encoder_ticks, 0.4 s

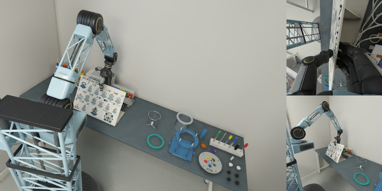R joints 7 43 -2 101 3 61 -1, 623 -75 1029, -40 8 -91, 90 -15 -41, 0, tips 0 -15 175, 30 8 177, 0 7 177, -30 5 178. Torso joints 649. Base. Camera -588 -432 2015, 78 1 -62, 15 -97 17
2127,2534,2026,3193,2082,2738,2035,0,0,-15,175,30,8,177,0,7,177,-30,5,178,649,0,0,2048

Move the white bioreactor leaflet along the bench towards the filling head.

2127,2533,2027,3193,2082,2739,2034,3,0,-17,176,30,10,177,0,9,177,-30,7,178,649,0,0,2048
